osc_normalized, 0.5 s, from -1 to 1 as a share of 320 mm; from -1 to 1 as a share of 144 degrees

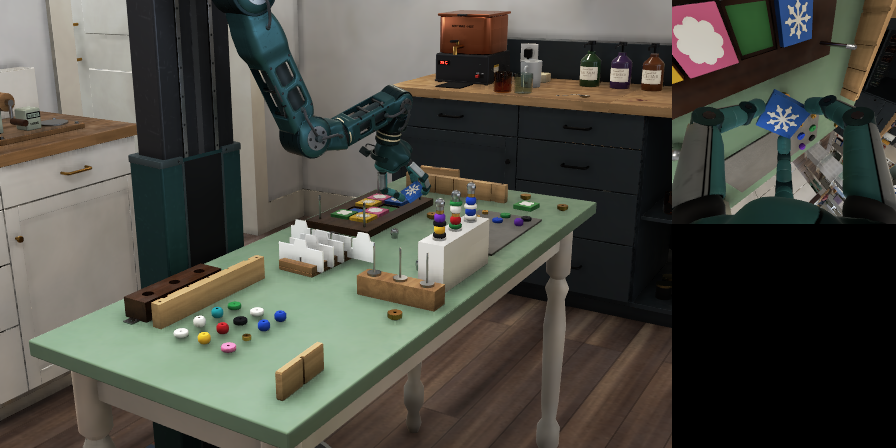R 176 473 85, 15 55 -82, 54 66 53, 54, tips 0 -33 152, 31 18 152, -31 18 152. Base. Camera 1330 -1225 644, -61 74 -30, 77 63 -2

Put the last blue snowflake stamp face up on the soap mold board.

[-0.112, 0.053, -0.005, -0.013, -0.106, 0.229, 0.47, 0.000, 0.000, 0.000, 0.000, 0.000, 0.000, 0.000, 0.000, 0.000, 0.000, 0.000, 0.000]
